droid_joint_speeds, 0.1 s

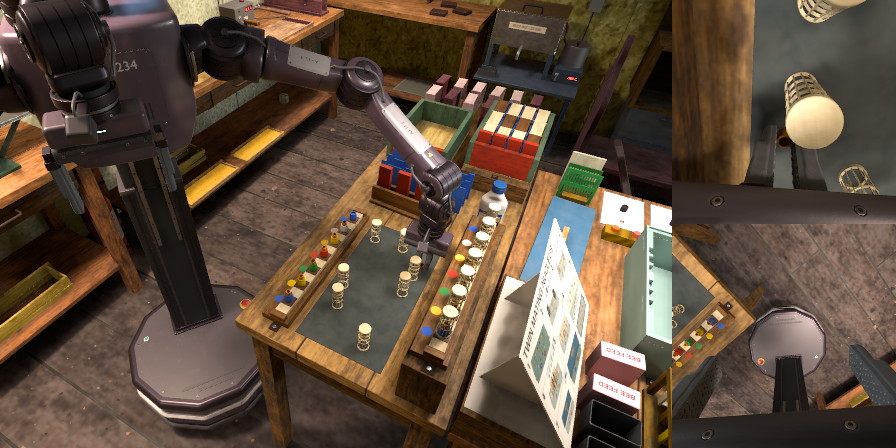R joints 165 0 -141 99 -24 67 -165, 443 -12 495, 0 0 -100, 0 -100 0, 110. L joints 50 68 -81 53 -59 5 21, 399 600 18, 0 0 -100, -81 -59 0, 11. Torso joints 793. Base. Camera 986 46 864, -66 33 -68, 43 90 2

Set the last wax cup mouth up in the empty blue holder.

[0.01, 0.01, 0.00, 0.01, 0.00, 0.00, 0.00, 0.00, 0.04, 0.12, 0.04, 0.17, -0.08, -0.04, 0.04, 0.92, 0.000, 0.000, 0.000, 0.00]
